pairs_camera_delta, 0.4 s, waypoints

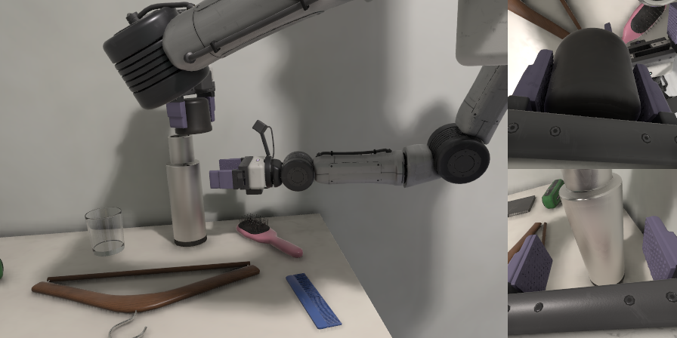R -75 9 982, -99 3 14, 13 -25 96, 94. L -123 -102 883, 7 97 25, 58 -24 78, 72. Camera 408, -6 -97 -24

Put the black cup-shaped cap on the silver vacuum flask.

R: position x=-76 y=+8 z=+15 rotation rx=+0.1 ry=+0.0 rz=+0.1 | L: position x=-41 y=-10 z=+78 rotation rx=-0.8 ry=-10.2 rz=-2.1 grip=-13
